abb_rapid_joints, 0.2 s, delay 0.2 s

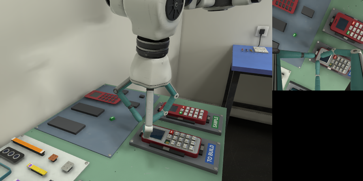R joints 93 1 -94 99 -101 91 79, 389 155 823, 13 -5 -99, -93 -35 -11, 21, tips 0 -17 168, 14 9 168, -15 8 168. Torso joints 276. Base. Camera 117 402 1105, 70 -57 -43, -63 -78 -1
MoveAbsJ [92.6,0.6,-93.6,99.2,-100.9,91.2,78.8], vmax, fine, tool0;
g_MoveTo 20.6;
Set_thumb [0.0,-16.7,167.6];
Set_index [14.3,8.6,167.7];
Set_middle [-14.6,8.2,167.8];
Set_torso [276.5];
Set_base [0.0,0.0,0.0];

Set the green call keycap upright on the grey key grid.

MoveAbsJ [89.3,0.3,-90.7,75.4,-97.1,87.7,67.1], vmax, fine, tool0;
g_MoveTo 20.5;
Set_thumb [0.0,-16.3,167.7];
Set_index [14.4,8.7,167.6];
Set_middle [-14.8,8.3,167.9];
Set_base [0.0,-0.1,0.0];
